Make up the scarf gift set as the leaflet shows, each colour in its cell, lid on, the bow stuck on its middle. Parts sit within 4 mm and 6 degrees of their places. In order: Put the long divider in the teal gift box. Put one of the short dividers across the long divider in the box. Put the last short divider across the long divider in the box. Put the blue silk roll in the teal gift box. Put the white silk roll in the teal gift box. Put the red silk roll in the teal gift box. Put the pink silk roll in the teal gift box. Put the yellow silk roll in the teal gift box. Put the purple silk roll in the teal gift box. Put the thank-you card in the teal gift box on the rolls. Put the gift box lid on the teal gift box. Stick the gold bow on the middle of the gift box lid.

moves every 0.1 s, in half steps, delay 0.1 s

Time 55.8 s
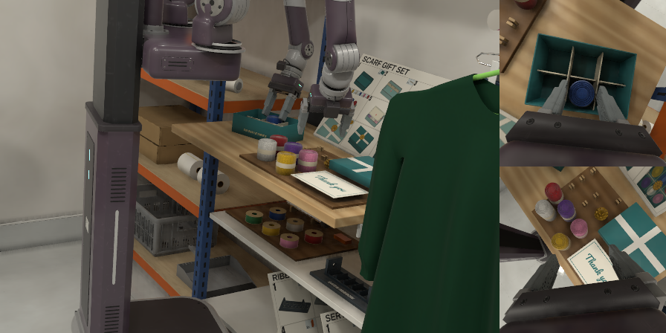C518 R550610673495587550600500509094e533495653 L527632785471589464423500563055e518517794

L496468499
L496450488499496502500
L495442468499488502500
L492450440500480500500
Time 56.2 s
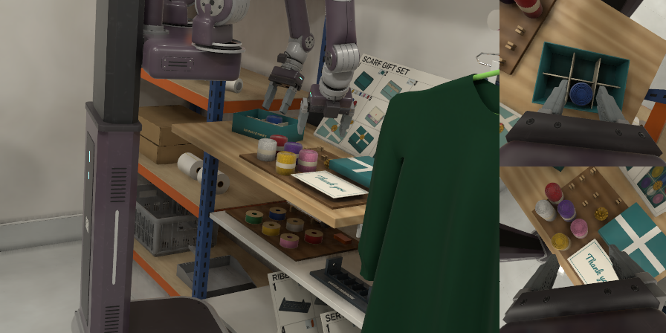C518 R550610673495587550600500509094e533495653 L527622780473589462419500559055e516509792

L490472414500470500500
L489488398500464500506
L489494394498462499500
L489494394498462499500
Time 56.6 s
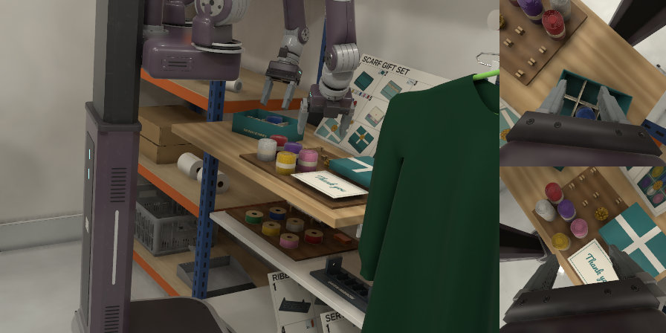C518 R550610673495587550600500509094e533495653 L525619759483589458407500537061e515502781

Re499500502 L489494394498460499500e503484435
L488494396498460499500
L490496397498460499500
L488496396498462499500
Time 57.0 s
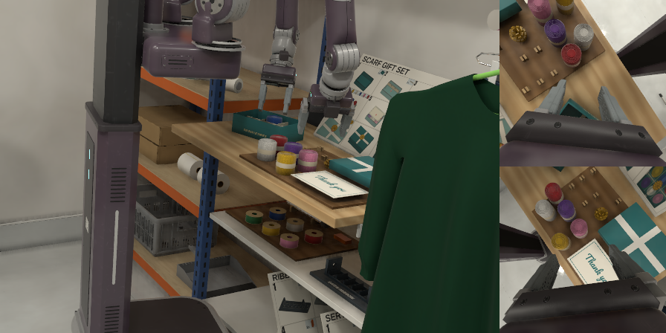C518 R550611673495587550600500509094e533495653 L524618740494589455401500513061e514498766

L490494397498462499500
L489492398498462499500
L489494401498462499500
L491498420498468499500
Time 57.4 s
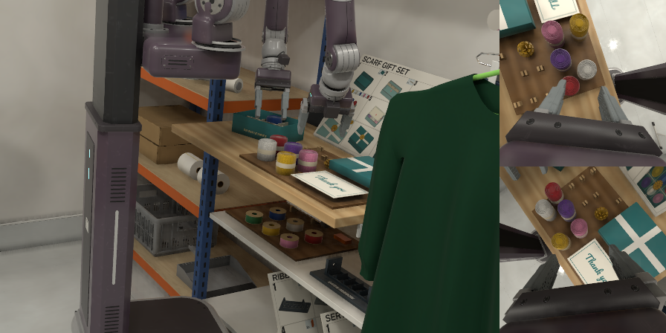C518 R550610673495587550600500509094e533495653 L522618718506589456401500486061e506497748

L495508446498476499500
L498512470498484499500
L499514487498490499500
L499510494
